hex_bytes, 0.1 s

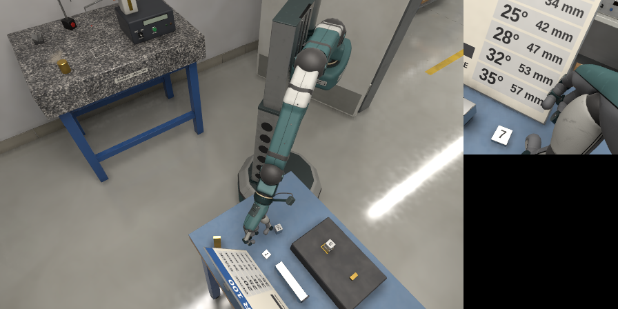R 99 980 391, 25 91 -34, -81 0 -58, 24, tips 16 20 107, 17 74 108, 6 43 74. Base. Camera 1047, 0 79 61, 100 0 0

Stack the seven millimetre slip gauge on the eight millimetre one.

8377F18D38178007D6C09800800800800800800800800800800800800
